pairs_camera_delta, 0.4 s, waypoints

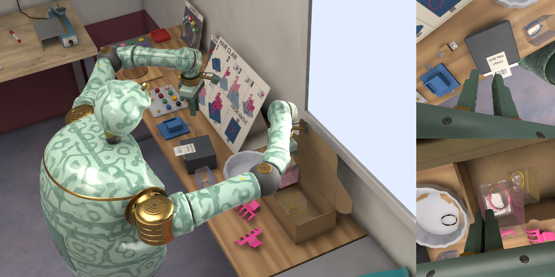R 242 83 1935, 8 76 64, 41 56 -72, 2. L -47 -101 2077, 8 76 64, -36 62 -70, 20. Base. Camera 1479, -8 -77 -64

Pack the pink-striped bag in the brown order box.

R: position x=+4 y=+52 z=+47 rotation rx=+0.0 ry=-0.1 rz=+0.0 grip=+2 | L: position x=+0 y=+0 z=+0
